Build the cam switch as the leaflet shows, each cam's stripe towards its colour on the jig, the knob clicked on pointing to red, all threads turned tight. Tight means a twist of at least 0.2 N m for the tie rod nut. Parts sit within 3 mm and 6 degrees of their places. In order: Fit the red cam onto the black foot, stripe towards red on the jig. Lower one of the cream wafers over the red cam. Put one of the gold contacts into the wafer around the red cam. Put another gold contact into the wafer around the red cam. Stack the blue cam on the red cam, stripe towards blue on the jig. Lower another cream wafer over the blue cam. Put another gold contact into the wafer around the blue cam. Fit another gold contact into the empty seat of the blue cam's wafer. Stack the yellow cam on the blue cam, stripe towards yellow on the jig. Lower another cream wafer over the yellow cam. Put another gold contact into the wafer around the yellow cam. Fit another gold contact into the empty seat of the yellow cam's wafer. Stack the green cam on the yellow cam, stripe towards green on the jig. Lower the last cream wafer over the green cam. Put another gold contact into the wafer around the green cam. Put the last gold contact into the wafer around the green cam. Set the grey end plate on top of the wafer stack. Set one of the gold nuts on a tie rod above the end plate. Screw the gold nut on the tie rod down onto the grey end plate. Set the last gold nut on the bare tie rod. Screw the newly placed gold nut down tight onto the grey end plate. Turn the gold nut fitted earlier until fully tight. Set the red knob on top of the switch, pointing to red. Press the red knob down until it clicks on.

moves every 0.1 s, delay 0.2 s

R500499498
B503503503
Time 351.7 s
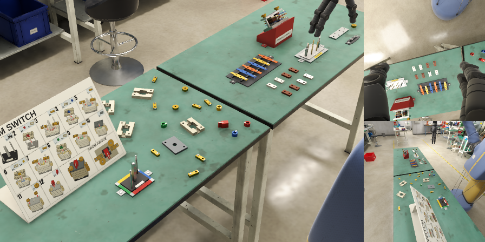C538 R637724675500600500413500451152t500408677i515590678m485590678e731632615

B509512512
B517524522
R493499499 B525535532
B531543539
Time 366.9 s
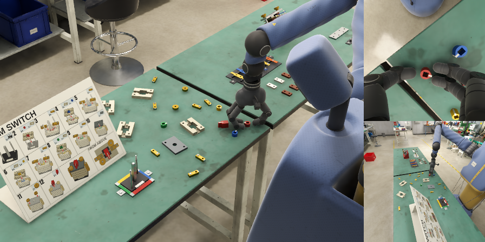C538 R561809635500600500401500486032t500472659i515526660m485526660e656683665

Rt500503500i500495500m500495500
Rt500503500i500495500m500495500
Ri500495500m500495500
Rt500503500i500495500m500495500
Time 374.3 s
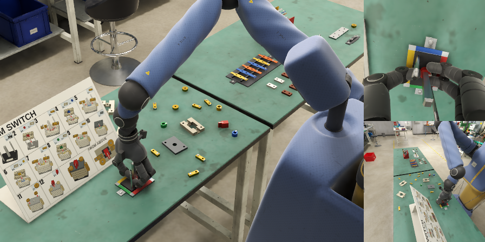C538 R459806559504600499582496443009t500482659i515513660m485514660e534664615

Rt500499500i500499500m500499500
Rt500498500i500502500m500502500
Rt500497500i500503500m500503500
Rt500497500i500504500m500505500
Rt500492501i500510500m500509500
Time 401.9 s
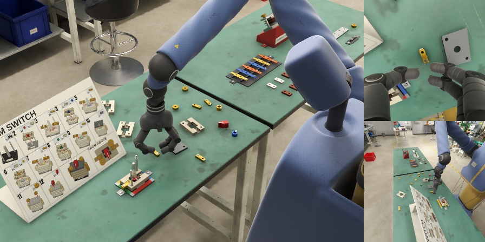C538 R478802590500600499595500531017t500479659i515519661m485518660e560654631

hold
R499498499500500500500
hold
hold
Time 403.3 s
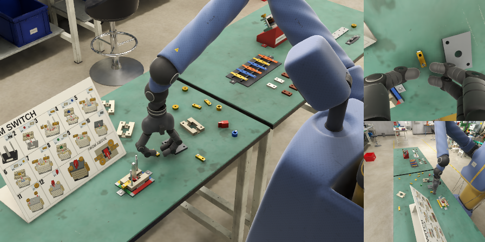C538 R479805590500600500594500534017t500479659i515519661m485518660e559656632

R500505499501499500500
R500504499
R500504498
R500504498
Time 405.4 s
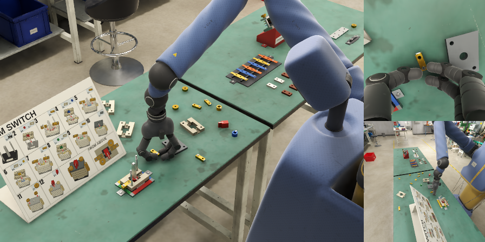C538 R478809590500600501594499534005t500484659i515513661m485511660e557659632

Rt500506498i500495498m500499498
Rt500508496i500493497m500498497
R500493499t500507497
R500486499t500506497m500498499
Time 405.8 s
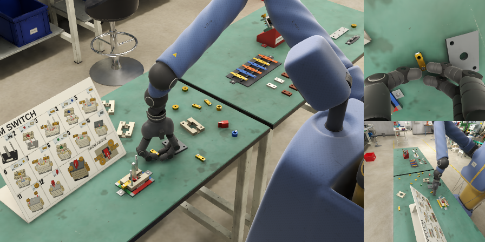C538 R478809590500600501594499534004t500484658i515513660m485508659e557659632

R499473497499495500500t500503498i500495498m500501501
R499461494499488500500t500502499m500502502
R496453490499477499500e512470483
R494452486498466498500e508467475
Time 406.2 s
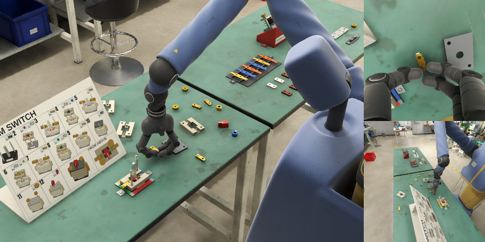C538 R478803590500600500593500537002t500485658i515514660m485506657e560656632

R492459480496458497500t500504498e501471473
R491469475495453498500i500495497m500499499e495477472
R489483474494451499500t500505497i500494497e489484474
R489493473494450499500t500506497i500493497m500498499e484490475
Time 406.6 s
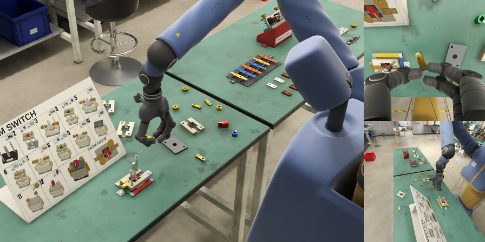C538 R476784584503600497566500575003t500485659i515513661m485508659e563642622

R491498476493453500500t500506496m500498499e484494478
R492499480493457501500i500493496
R495504486494466501500t500507496i500491496m500498499
R497510490496477501500
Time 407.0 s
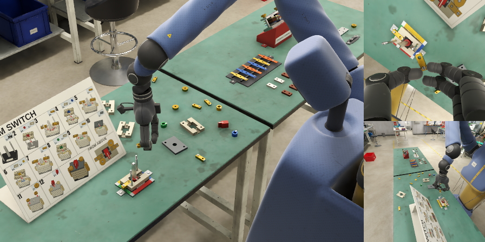C538 R472780574509599493500508600002t500485659i515514661m485506658e558635610

R498520494497487500500
R499530497499495500500
R500535499t500505497i500492496m500501501
R501533499t500504498i500493497m500502501
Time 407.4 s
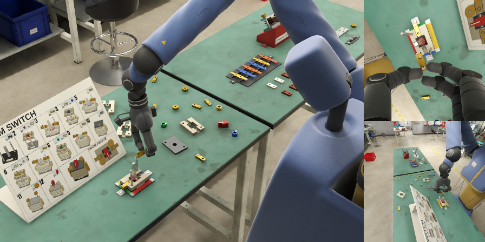C538 R470785569511599490463514592001t500486659i515514661m485505657e553636606

R501525498m500501501
R500515498t500505497i500492496
R500506499
R500501499t500503498i500494497m500501501
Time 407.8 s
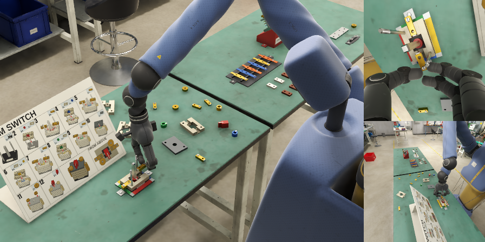C538 R470799569512599489462514591002t500485659i515513661m485506658e546645609

hold
hold
R500500499
R501501499500501500500
R501501498
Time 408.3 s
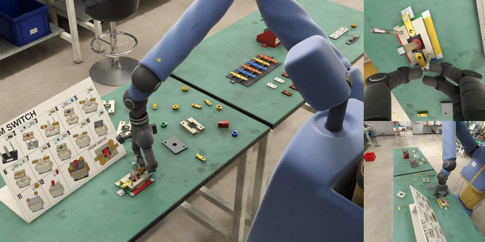C538 R470801569511599490462514591002t500485659i515513661m485507659e545646609

R501502498500501500500
R500502499e497502499
R499501500
R498500500501500501500
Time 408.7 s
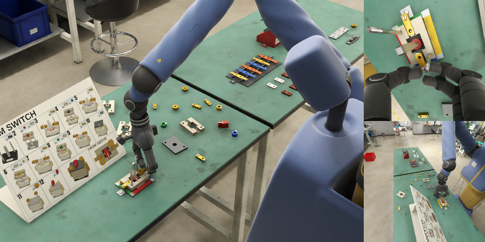C538 R470802569511599489463514592002t500485659i515513661m485507659e545647610

R499501499502500502500
R500501498503500503500
R500501496503500503500
R500501496502500503500
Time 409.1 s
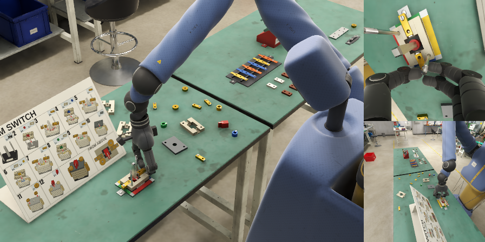C538 R470803570509599491463512592002t500485659i515513661m485507659e544646609

R501501499502500502500
R502501501502500502500
R501501499
R500501498501500501500
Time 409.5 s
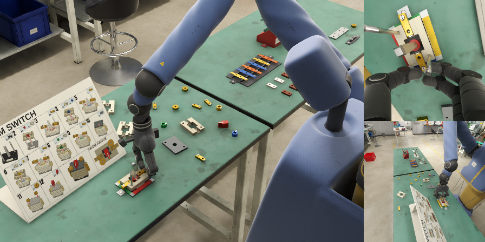C538 R470804569506600494463507592002t500485659i515513661m485507659e544645608

hold
hold
hold
R501499499t500502499i500497498
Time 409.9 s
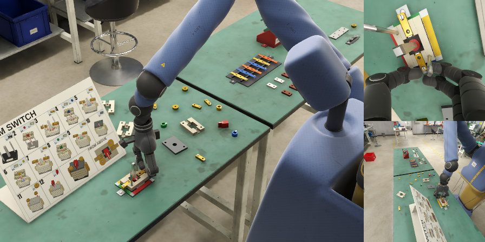C538 R470804569504600495462506592002t500485659i515513661m485507659e544645608

R501499500t500501500i500499500
R502498501t500499500i500501500m500501500
R503496501t500497500i500503500m500503500
R503491502t500496500i500504500m500505500
R503486503t500491500i500509500m500513501
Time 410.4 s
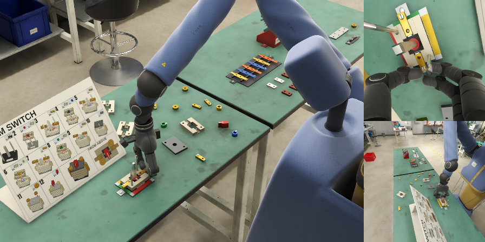C538 R471804570504600495462506592003t500484659i515514661m485507659e545645608

R503485502t500489500i500511500m500517501
R504488502500502500500i500509499
R511493506500508499500
R521497513500515499500t500499499
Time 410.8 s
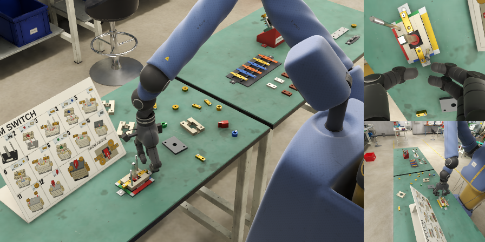C538 R472799571504600495463506593025t500474659i515523661m485521660e549642609

R533499521500524499500e528501528
R542499527500531499500e537501534
R548499531501537498500
R550499532501541498500
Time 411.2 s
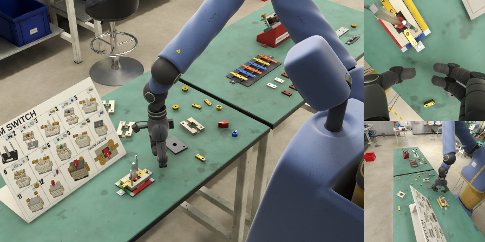C538 R483798578503600494490506599032t500472658i515527660m485526660e557641616

R550499532501543498500e552506536
R549499532501543498500e553505531
R549498532502544498500e553506528
R550499532502545498500e554507526
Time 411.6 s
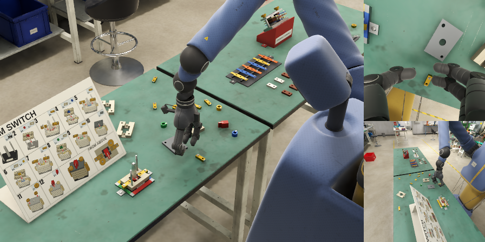C538 R505798593501600493549505587032t500472658i515527660m485526660e579642633

R550499532502546498500e555507521
R550499532503547497500e556507518
R548499531503545497500e554508515
R544500529503542498500
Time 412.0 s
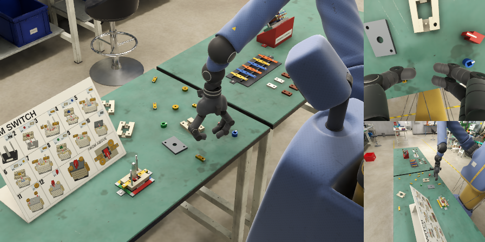C538 R527798607499600495593503536032t500472658i515527660m485526660e605645644

R536506523503535498500e543524521
R527513517502526498500e533538527
R515514510502515498500e517535524
R506511504501506499500e505523514
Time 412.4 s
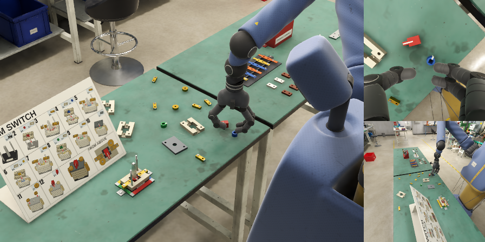C538 R544800619499600499598501479032t500472658i515527660m485526660e628651651

Re500511506
R500500498
hold
hold
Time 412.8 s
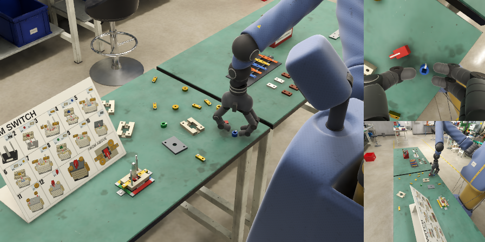C538 R547805621500600499595500470032t500472658i515527660m485526660e632661658

hold
R499499499
R499499499
R499499499
hold
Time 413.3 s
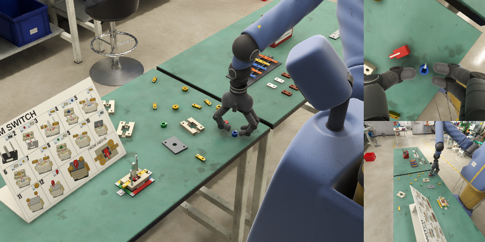C538 R547805621500600499595500470032t500472658i515527660m485526660e632661658

hold
R499503499501501500500e499509505
R498507499e497516509
R498509499501501500500e498519510
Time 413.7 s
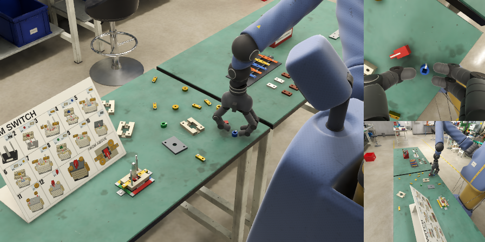C538 R547805621500600500595500470032t500472658i515527660m485526660e632661658

R499507499e501518509
R500503498e502512506
hold
R500499498
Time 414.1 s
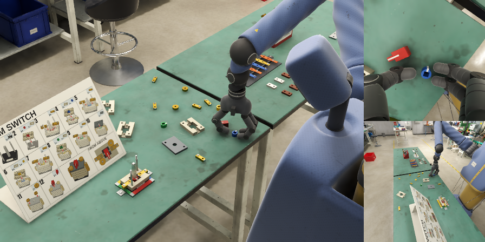C538 R546809621500600500595500469032t500472658i515527660m485526660e631668661

hold
hold
hold
R501498499
hold
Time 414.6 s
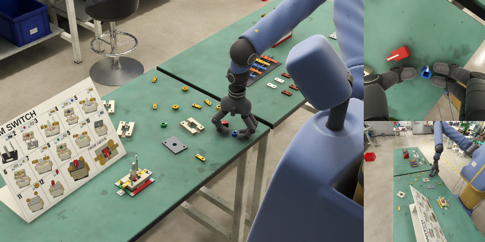C538 R546809621500600501595500469032t500472658i515527660m485526660e631668662

R501499498
hold
hold
R500498499
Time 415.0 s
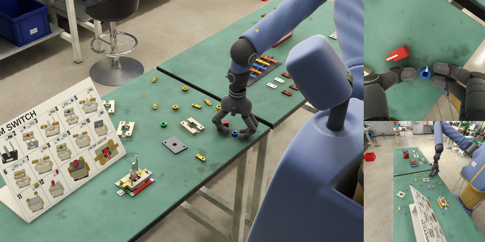C538 R547809621500600501595500469032t500472658i515527660m485526660e631668662

Rt500506500i500495500m500495500
hold
Ri500495500m500495500
Rt500503500i500495500m500495500
Ri500495500m500495500
Rt500502500i500495500m500495500
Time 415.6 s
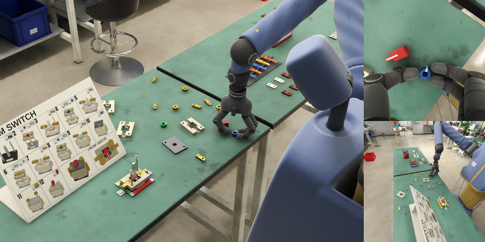C538 R547809621500600501595500469022t500477658i515522660m485522660e631668662

Rt500503500i500495500m500495500
Rt500504500i500495500m500495500
Rt500501500i500495500m500495500
Ri500499500m500499500
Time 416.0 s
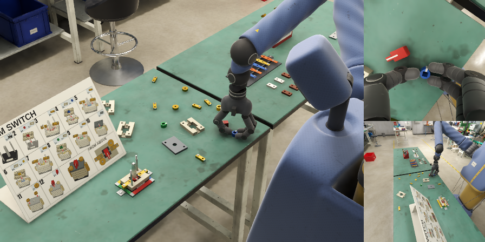C538 R547809621500600501595500469014t500480658i515517660m485516660e631668662

Rt500502499i500499499m500498499
Rt500505498i500498498m500497498
Rt500506497i500497497m500496497
Rt500505497i500496498
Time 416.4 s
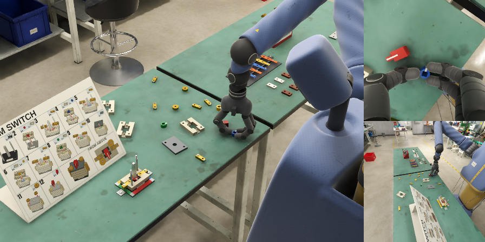C538 R547808621500600501595500469012t500480659i515514660m485514661e631668662

R500496498t500505498i500495498m500495497e505506502
R500489498e511511505
R497478497e513516507
R491465494500499500500t500504499m500495498e509508504
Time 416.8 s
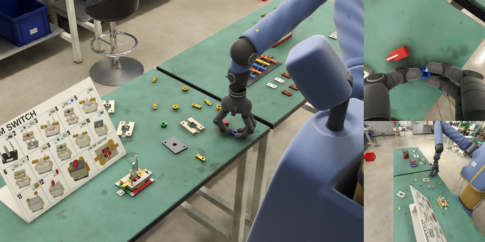C538 R547808621500600501595500469010t500482658i515514660m485514660e631669662

R481456486500497500500t500503499i500496498
R469452477500496500500t500504499
R460457469500496499500i500495497
R454468465500497499500t500505498e451473482
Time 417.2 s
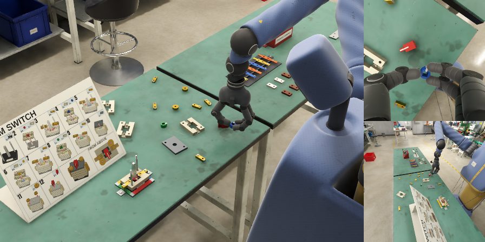C538 R543795619499600500596501471010t500482658i515514660m485514660e633669662

R450480464e446480482
R450491464e444490485
R451497463499503500500m500494497e443496485
R450499463499506501500e443498483
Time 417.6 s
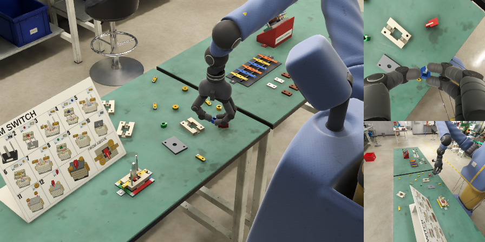C538 R524781605501600501597500475010t500482658i515514660m485514660e612657654

R450500463500508501500e444501482
R450499463500508501500e446503480
R451499463499508501500e448505478
R450499463499508501500e450505477
